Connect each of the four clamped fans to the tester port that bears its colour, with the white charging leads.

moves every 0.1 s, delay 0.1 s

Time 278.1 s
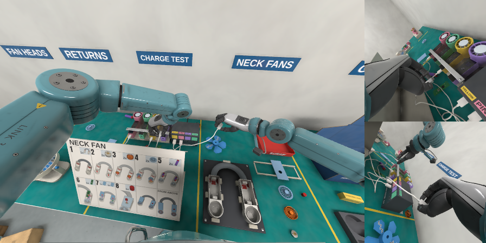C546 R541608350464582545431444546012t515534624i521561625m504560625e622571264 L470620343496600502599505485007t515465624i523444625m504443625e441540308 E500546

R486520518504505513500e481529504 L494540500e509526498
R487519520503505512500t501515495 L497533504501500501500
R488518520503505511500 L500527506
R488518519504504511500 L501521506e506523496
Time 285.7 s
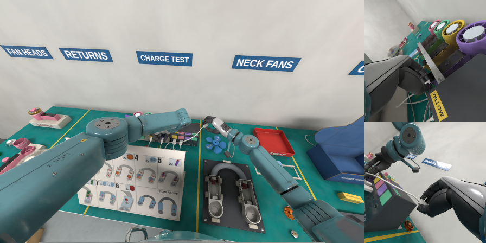C546 R531620364448564556456423547012t515534624i521560624m503560625e591602261 L471637353495600501599505491008t513467624i521444625m504443626e450565302 E500546

Lt500501500i500498500m500498500
Lt500502500i500497500m500497500
Lt500505500i501493500m500493500
Lt502505499i500491500m500493499
Lt502503500i500491500m500495499
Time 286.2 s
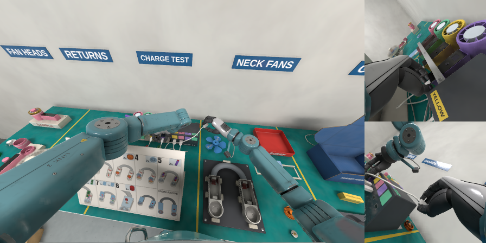C546 R531621364448564556456423547012t515534624i521560624m503560625e591602261 L471637353495600501599505490020t513472624i521438625m504436626e450565302 E500546

Lt502499500i500495500m500499499
Li500500501
hold
hold
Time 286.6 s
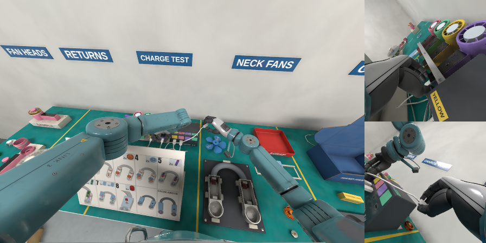C546 R531621364448564556456423547012t515534624i521560624m503560625e591602261 L471637353495600501599505490022t515472624i521434625m504435625e450565302 E500546

Li500501500
L500500499
L500498498
L499494497
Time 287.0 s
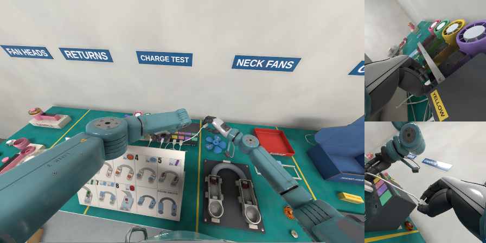C546 R531621364448564556456423547012t515534624i521560624m503560625e591602261 L471636352495600501599505490021t515471624i521435626m504435625e450565302 E500546

L498487497
R500499499 L498480498
R500497495499498498500 L496469498500501499500
R501495489497496496500 L494459499501502497500
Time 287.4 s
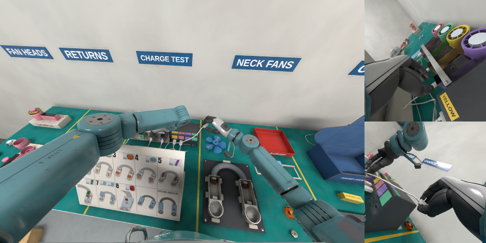C546 R531620363448566555454425547012t515534624i521560624m503560625e593601261 L469626351496600501599504489021t515471624i521435626m504435625e444561304 E500546

R501491481494493494500 L488453501504504494500e461473507
R500489475493490492500 L484451503506507492500
R498489474492489490500e541459513 L482452504507511492500
R495492475492488489500e533459517 L483456504507514492500
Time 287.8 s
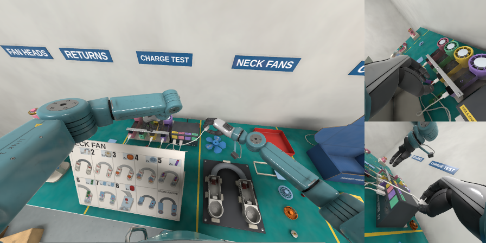C546 R531616354450576543441435547012t515534624i521560624m503560625e609588264 L464608353506599509598496480021t515471624i521435626m504435625e425550306 E500546

R492496479492488488500e519466519 L487463504506516495500
R488500483493488488500e506477519 L492469502505518499500
R485502487493488487500 L496476501505518502500
R484504489494488487500 L498480501504518504500
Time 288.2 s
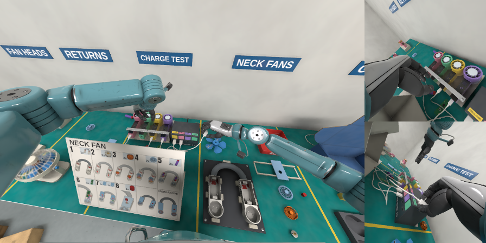C546 R526617345461589525421454540012t515534624i521560624m503560625e613577272 L460593354512598516588497452021t515471624i521435626m504435625e412542303 E500546

R483504489494488487500t500516494i500490497 L499482501503518504500
R483505489494488487500 L499482500503518504500
R483504489495488486500 L499483499504518504500
R482505489495488486500 L499483500504518504500e484487492
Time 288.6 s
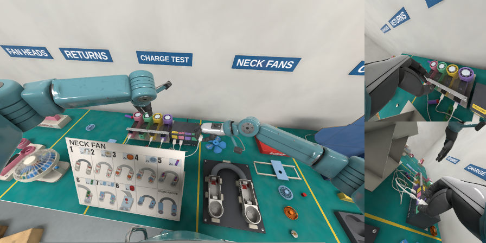C546 R519619339477596512407474527012t515534624i522560625m503561625e608574281 L460585354510598518572505431021t515471624i521435626m504435625e406537300 E500546

R480507490495489487500 L499483500504518504500e486486492
R477510492495489487500 L499482500504518504500
R471517496496490488500 L498483500504518504500
R468523501498491490500 L498483500503518504500
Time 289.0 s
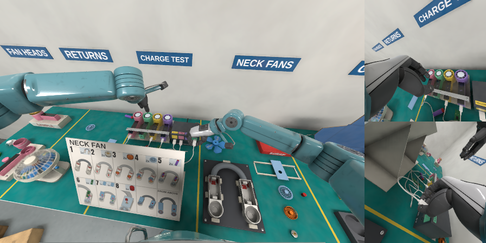C546 R509625336493600504401493514012t515534624i522560625m503561625e596573291 L459578354509597521550513415021t515471624i521435626m504435625e400532296 E500546

R476527506499494493500 L498482500503518504500
R487527508 L499482500504518504500
R496523507500499499500 L500483499504518504500
R500517506 L499483498504518504500
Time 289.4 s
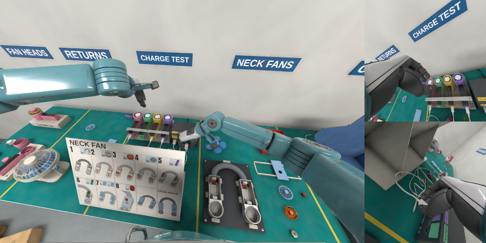C546 R504635339498600503400498509012t515534624i522560625m503561625e584577294 L459571354509597523528520406021t515471624i521435626m504435625e393530291 E500546

R501509504 L498484496505518503500
R500503501 L497485495505518502500e481494482
L497486493505518502500
R500500500 L497487492505518501500
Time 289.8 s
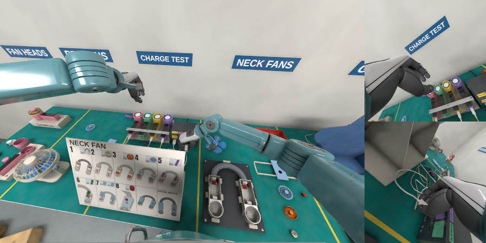C546 R504637340498600503400498509012t515534624i522560625m503561625e583578294 L458565352511596527501527404021t515471624i521435626m504435625e386528284 E500546

L496489490505518500500
L496489489505518500500
Rt502516495m501494498 L496490488505518500500
L496491487505518499500
